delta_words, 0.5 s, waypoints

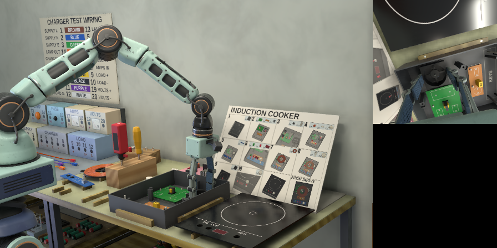R 11 573 1616, -8 100 0, -67 -5 -74, 69. Base. Camera 613, -1 21 98, 100 7 0

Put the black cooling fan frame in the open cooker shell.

R right 2 down 5 tipright 2 close 5 B500500500
